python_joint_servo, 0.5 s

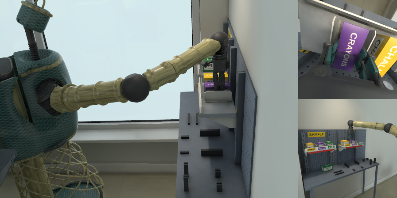R joints 120 54 67 74 106 97 -134, 829 -522 1128, 0 1 -100, 49 87 1, 55. Torso joints 592. Base. Camera -29 -1779 1898, 32 82 -48, 91 -40 -9
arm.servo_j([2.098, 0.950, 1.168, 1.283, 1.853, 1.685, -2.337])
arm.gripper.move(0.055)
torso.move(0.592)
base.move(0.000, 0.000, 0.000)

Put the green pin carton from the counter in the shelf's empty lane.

arm.servo_j([2.098, 0.949, 1.168, 1.282, 1.855, 1.685, -2.337])
arm.gripper.move(0.070)
